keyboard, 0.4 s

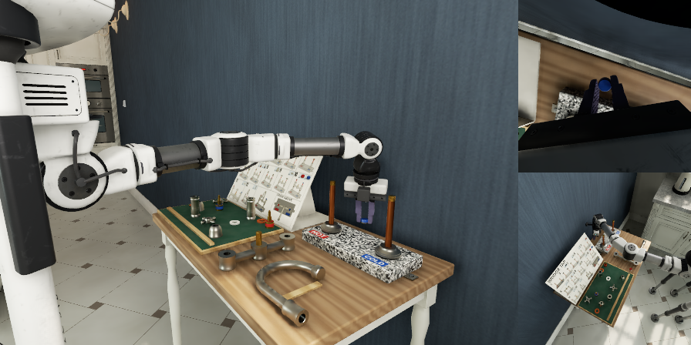R 306 320 864, 9 98 18, 90 0 -44, 21. Base. Camera 372, 0 20 98, 100 1 0

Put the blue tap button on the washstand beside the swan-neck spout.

> a10 r69 s16 q2 x21
